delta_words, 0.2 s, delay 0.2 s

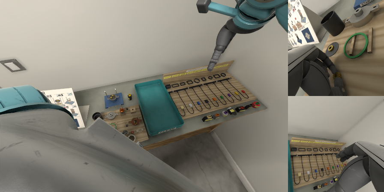R 225 204 310, 0 100 0, 55 0 84, 96, tips 15 -12 123, 21 106 124, 4 106 125. L -239 776 221, -3 100 2, 86 4 -51, 3, tips 18 -33 106, 19 -58 108, 7 -43 69. Base. Camera 781, 0 79 61, 100 0 0

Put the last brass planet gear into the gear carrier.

R right 0 L up 6 away 4 tipaway 0 close 3t500499499i501504499m500500496 B500500500
